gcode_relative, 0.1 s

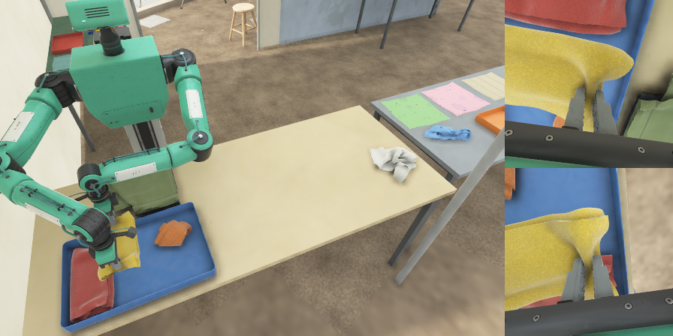R 727 -150 958, 5 1 -100, 100 2 5, 11. L 547 -155 960, 10 0 -100, -100 -2 -10, 12. Base. Camera 1323 113 1870, -66 23 -72, 35 94 -2

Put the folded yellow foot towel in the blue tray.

T1 G91 G1 X0.2 Y1.8 Z-12.8 A-0.2 B0.0 C-0.1 S6.2
T2 G91 G1 X0.8 Y1.9 Z-12.7 A-0.1 B0.3 C-0.1 S6.3
